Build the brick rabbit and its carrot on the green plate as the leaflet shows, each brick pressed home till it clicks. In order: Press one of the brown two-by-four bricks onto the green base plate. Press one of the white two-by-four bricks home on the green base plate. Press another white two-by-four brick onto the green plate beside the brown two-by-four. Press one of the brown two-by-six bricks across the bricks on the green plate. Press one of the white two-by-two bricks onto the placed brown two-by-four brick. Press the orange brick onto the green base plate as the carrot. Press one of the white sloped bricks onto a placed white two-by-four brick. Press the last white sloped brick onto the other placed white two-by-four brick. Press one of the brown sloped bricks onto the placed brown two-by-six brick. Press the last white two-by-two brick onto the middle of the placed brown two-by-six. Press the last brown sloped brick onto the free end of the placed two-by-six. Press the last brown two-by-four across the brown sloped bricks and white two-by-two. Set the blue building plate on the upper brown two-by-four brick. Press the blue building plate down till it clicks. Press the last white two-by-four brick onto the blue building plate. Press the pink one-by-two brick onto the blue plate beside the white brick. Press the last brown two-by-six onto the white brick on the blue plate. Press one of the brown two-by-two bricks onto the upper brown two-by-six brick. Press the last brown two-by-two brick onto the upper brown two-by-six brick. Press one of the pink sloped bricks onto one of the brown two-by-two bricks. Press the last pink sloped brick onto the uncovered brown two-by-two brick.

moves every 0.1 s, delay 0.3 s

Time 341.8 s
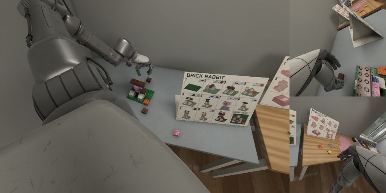C555 R663598228500600500583500556103t509490633i525612635m507613635r489613631e609601152 L499653403500600499403500475042t514478634i526420635m507420635r489456571e422541364 E555555

L506513511500519500500e523522510
L507512511500519500500e527521511
L507512511500519500500
L508512512500519500500
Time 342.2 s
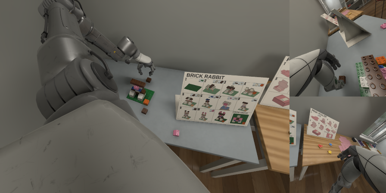C555 R663598228500600500583500556103t509490633i525612635m507613635r489613631e610601152 L502658408500600500400500503042t514478634i526420635m507420635r489456571e432547369 E555555

L507513511500518500500
L506514510500517500500
L505516507501514501500
L504518505501509501500
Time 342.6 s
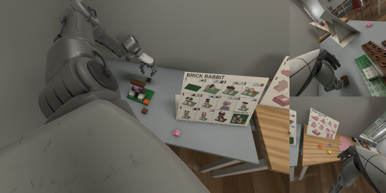C555 R663598228500600500583500556103t509490633i525612635m507613635r489613631e609601152 L504663413501600499404501529042t514478634i526420635m507420635r489456571e442557372 E555555

L502516502501505500500
L500512500500502500500
L499507499
hold
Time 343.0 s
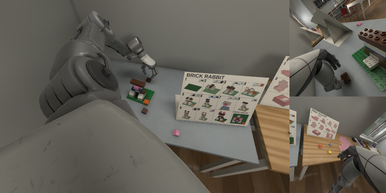C555 R663598227500600500583500556103t509490633i525612635m507613635r489613631e609601152 L506670416500600499409500543042t514478634i526420635m507420635r489456571e450565372 E555555

L500500498
hold
hold
hold
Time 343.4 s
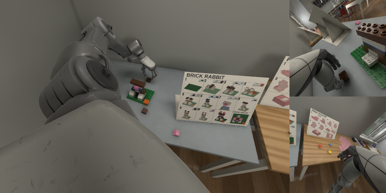C555 R663598227500600500583500556103t509490633i525612635m507613635r489613631e609601152 L506673416500600499410500544042t514478634i526420635m507420635r489456571e452570372 E555555

L500501499
L500505499
L500510498
L500512499501500500500
L500512498
L499509499
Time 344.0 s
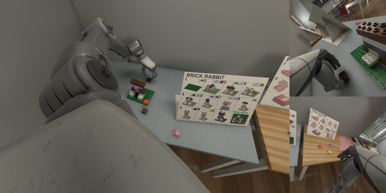C555 R663598228500600500583500556103t509490633i525612635m507613635r489613631e609601152 L506674416500600499410500543042t514478634i526420635m507420635r489456571e453571372 E555555

L500506499
L500504499
hold
hold
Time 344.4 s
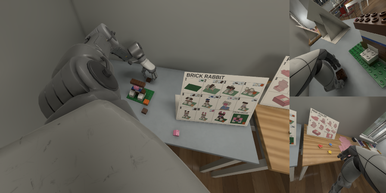C555 R663598228500600500583500556103t509490633i525612635m507613635r489613631e609601152 L506679416500600500410500543042t514478634i526420635m507420635r489456571e455576370 E555555

hold
hold
hold
Lt500497500i500503500m500503500
L500499499t501496500i500504500m500504500
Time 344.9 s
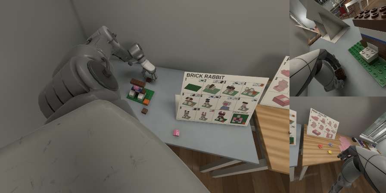C555 R663598227500600500583500556103t509490633i525612635m507613635r489613631e609601152 L506680416500600500410500543042t514478634i526420635m507420635r489456571e456577370 E555555

Li500504500m500504500
Lt501497500i500504500m500504500
Lt500497500i500504500m500504500
Lt500497500i500504500m500504500
Lt500497500i500504500m500504500
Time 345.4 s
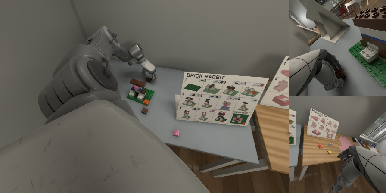C555 R663598227500600500583500556103t509490633i525612635m507613635r489613631e609601152 L506680416500600500410500543034t514475634i525424635m507425635r489456571e456577370 E555555

Lt499500500i500499500m499500500
Lt501483496i499507498m499507497r500500499
Lt504466488i498515495m499515494r500500497
Lt505457480i497522492m499520490
Lt505459481r500500497
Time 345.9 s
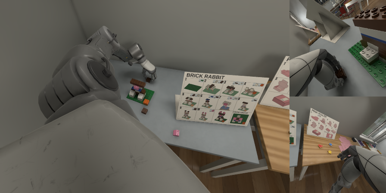C555 R663598228500600500583500556103t509490633i525612635m507613635r489613631e609601152 L506680416500600500410500543029t515474634i526428635m506428635r489456571e456577370 E555555

L499499498t505459481i497524491m500522490r500500497
Lt504459481r500500497
Lt504459481r500500497
L500499499t504459481i497523492r500499497
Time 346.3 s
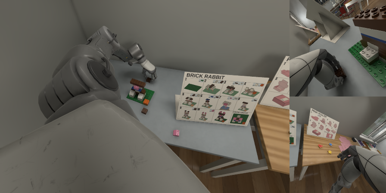C555 R663598227500600500583500556103t509490633i525612635m507613635r489613631e609601152 L506680416500600500410500543025t515470633i525428635m505429634r489456568e456577370 E555555

Lt504459481r500499497
Lt504459481r500499497
L500497499t504459481r500499498
L500494499t504459481r500499499
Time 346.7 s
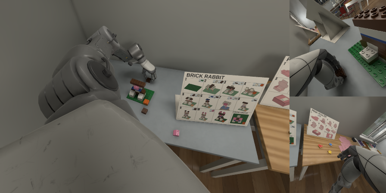C555 R663598228500600500583500556103t509490633i525612635m507613635r489613631e609601152 L506681416500600500410500543025t515470634i525429635m508429635r489456563e456577370 E555555

L499487498t504459481r500499499
L499479497t504459481
L497471493t504459481
L495465485t504459481
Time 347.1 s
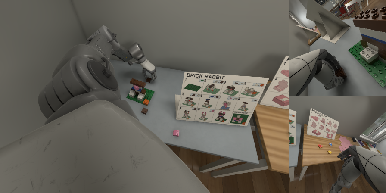C555 R663598227500600500583500556103t509490633i525612635m507613635r489613631e609601152 L506680416500600500410500544025t515470634i525429635m508429635r489454561e456576370 E555555

L492460476500499500500t504459481
L490457468t504459481
L488455463t504459481
L488455460499499499500t504459481
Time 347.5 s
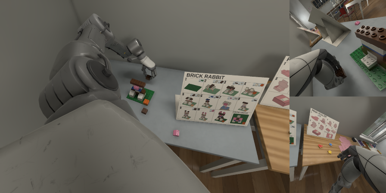C555 R663598227500600500583500556103t509490633i525612635m507613635r489613631e609601152 L505668412500600501410499543025t515470634i525429635m508429635r489454560e445559372 E555555

L488456460t504459481
L487456460t504459481
L488462463499499500500t504459481
L490472468t504459481
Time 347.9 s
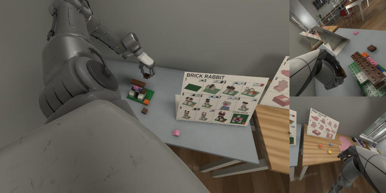C555 R663598228500600500583500556103t509490633i525612635m507613635r489613631e609601152 L501650398500600501409499542025t515470634i525429635m508429635r489454560e431539368 E555555

L492488476t504459481
L495504485t504459481
L497516493t504459481
L499521497t504459481
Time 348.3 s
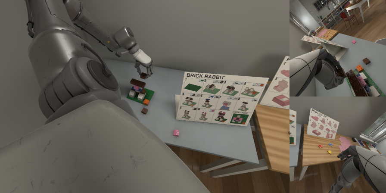C555 R663598228500600500583500556103t509490633i525612635m507613635r489613631e610601152 L497637385500600501409499541025t515470634i525429635m508429635r489454560e423527363 E555555

L499518498t504459481
L499512499t504459481
L499506498t504459481
L500502498t504459481
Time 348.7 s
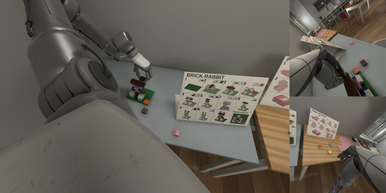C555 R663598228500600500583500556103t509490633i525612635m507613635r489613631e609601152 L496642382500600500409500541025t515470634i525429635m508429635r489454560e424530364 E555555

Lt504459481
Lt504459481
Lt504459481
Lt504459481
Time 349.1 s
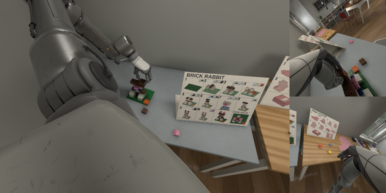C555 R663598228500600500583500556103t509490633i525612635m507613635r489613631e609601152 L496646382500600500409500541025t515470634i525429635m508429635r489454560e425532365 E555555

L499499499t504459481
Lt504459481
Lt504459481
L500500499t504459481
L499502500499500500500t504459481
L499503501t504459481
L499503500t504459481
L500502499t504459481
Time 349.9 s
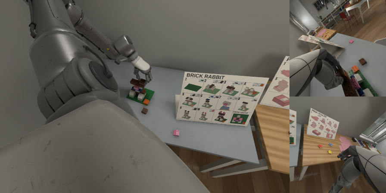C555 R663598228500600500583500556103t509490633i525612635m507613635r489613631e609601152 L496647382500600500409500541025t515470634i525429635m508429635r489454560e425533365 E555555

L502500499t503459481
L501500498t503458481
L500500497t503459481
L498500497t503458481m498521491
